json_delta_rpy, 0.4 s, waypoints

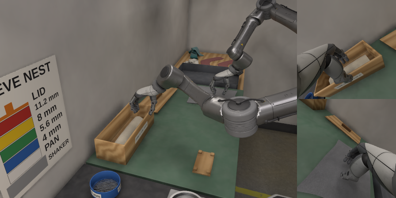R 545 -275 61, 0 0 -100, 100 -1 0, 36, tips 14 24 134, 25 76 136, 7 76 135, -11 77 131. L 832 206 139, 10 0 -99, -99 -2 -10, 49, tips 13 -18 134, 25 -83 135, 7 -84 136, -11 -84 131. Base. Camera 438 1148 710, 33 -83 -45, -93 -36 -2

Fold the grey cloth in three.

{"right": {"position": {"x": -9.6, "y": -4.5, "z": -3.8}, "rotation": {"roll": -0.1, "pitch": 0.3, "yaw": 0.0}, "grip": 0.31, "thumb": {"thumb_x": 0.2, "thumb_y": 2.0, "thumb_z": -0.1}, "index": {"index_x": -0.2, "index_y": -2.6, "index_z": -0.2}, "middle": {"middle_x": 0.0, "middle_y": -1.8, "middle_z": 0.0}, "ring": {"ring_x": 0.0, "ring_y": -1.7, "ring_z": 0.0}}, "left": {"position": {"x": -77.6, "y": -69.1, "z": -8.5}, "rotation": {"roll": 0.1, "pitch": 1.0, "yaw": -0.5}, "grip": 0.48, "thumb": {"thumb_x": 0.3, "thumb_y": 0.2, "thumb_z": 0.0}, "index": {"index_x": 0.0, "index_y": 0.2, "index_z": 0.0}, "middle": {"middle_x": 0.0, "middle_y": 0.1, "middle_z": 0.0}, "ring": {"ring_x": 0.0, "ring_y": 0.0, "ring_z": 0.5}}, "base": {"forward": 0.0, "left": 0.1, "turn_left": 0.0}}
